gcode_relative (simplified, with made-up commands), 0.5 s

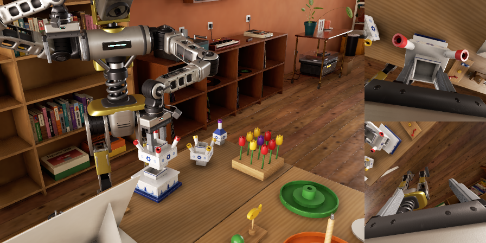R 240 -200 1237, 0 0 -100, 0 -100 0, 110. L 467 53 941, 0 1 -100, 55 -84 0, 52. Base. Camera 1525 -210 1505, -87 29 -40, 33 94 -3

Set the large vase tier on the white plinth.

T2 G91 G1 X-2.6 Y-10.1 Z-1.3 A0.0 B0.0 C0.0 S41.5
